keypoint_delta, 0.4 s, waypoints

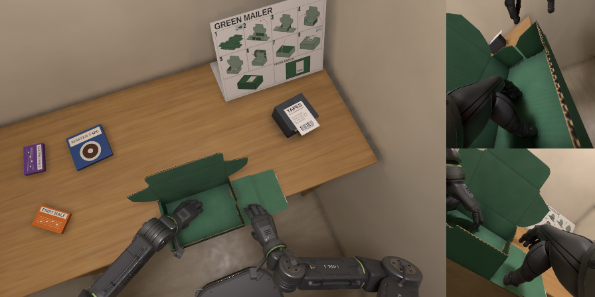R 80 895 81, -25 92 30, -24 -36 90, 65, tips 12 0 105, 18 79 105, 3 78 106, -11 78 103, -23 78 91. L -107 974 100, 1 100 0, -70 1 -72, 62, tips 12 0 105, 16 -74 105, 3 -76 105, -11 -79 102, -23 -80 90. Base. Camera 1788, 0 94 34, 100 0 0

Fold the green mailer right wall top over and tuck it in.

R601562448504494583489421568t500489498i500511499m500512500r500512499l500510495 L503510500493498492500502498t500500500i502496500m500498501r500501500l500500500 B500500500
